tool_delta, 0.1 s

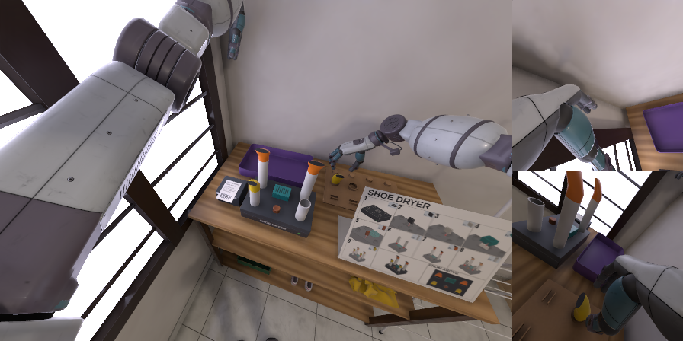R 417 578 584, 1 100 0, -94 0 33, 59, tips 22 18 153, 33 97 155, 9 98 155. L -90 162 787, -21 94 -27, 9 -26 -96, 119, tips 21 14 152, 30 -130 154, 6 -130 154. Base. Camera 711, 0 72 69, 100 0 0

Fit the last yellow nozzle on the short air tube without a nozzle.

R500500500500500500501t500500500i500500500 L500499500t500500500 B500500500
